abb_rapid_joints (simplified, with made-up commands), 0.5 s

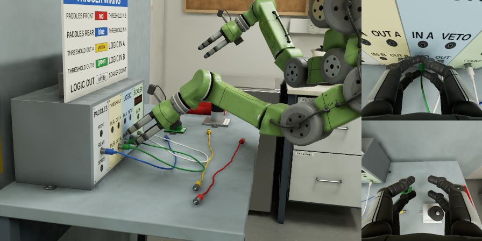R joints 52 -21 85 71 78 -118 96, 493 -470 1165, 79 0 -62, 0 -100 0, 26, tips 18 -21 147, 18 21 147, -18 21 147, -18 -21 146. L joints -31 -18 61 63 -9 -72 146, 615 3 955, 79 2 -61, 3 -100 0, 0, tips 18 2 145, 18 -7 146, -18 -9 146, -18 9 146. Torso joints 738. Base. Camera 239 1187 1300, 20 -95 -23, -98 -21 3
T_ROB_R: MoveAbsJ [51.6,-20.7,85.5,71.0,78.3,-118.1,96.4], v10, fine, tool0;
T_ROB_R: g_MoveTo 25.6;
T_ROB_R: Set_thumb [18.4,-20.9,146.6];
T_ROB_R: Set_index [18.4,20.7,146.7];
T_ROB_R: Set_middle [-18.4,20.9,146.7];
T_ROB_R: Set_ring [-18.4,-21.0,146.5];
T_ROB_L: MoveAbsJ [-30.7,-18.4,60.9,62.5,-9.1,-71.7,146.0], v10, fine, tool0;
T_ROB_L: g_MoveTo 0.0;
T_ROB_L: Set_thumb [18.4,1.7,145.2];
T_ROB_L: Set_index [18.4,-7.0,145.8];
T_ROB_L: Set_middle [-18.4,-8.8,146.1];
T_ROB_L: Set_ring [-18.4,9.3,145.8];
Set_torso [737.8];
Set_base [0.0,0.0,0.0];

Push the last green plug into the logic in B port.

T_ROB_R: MoveAbsJ [51.6,-20.8,85.5,71.1,78.3,-118.2,96.4], v10, fine, tool0;
T_ROB_R: Set_index [18.4,20.8,146.7];
T_ROB_R: Set_middle [-18.4,21.0,146.6];
T_ROB_R: Set_ring [-18.4,-21.1,146.4];
T_ROB_L: MoveAbsJ [-30.9,-18.9,60.8,63.0,-9.8,-71.2,146.4], v10, fine, tool0;
T_ROB_L: g_MoveTo 17.6;
T_ROB_L: Set_thumb [18.4,17.1,147.2];
T_ROB_L: Set_index [18.4,-16.7,146.6];
T_ROB_L: Set_middle [-18.4,-19.4,146.4];
T_ROB_L: Set_ring [-18.4,19.4,146.2];
Set_base [0.3,0.0,0.0];
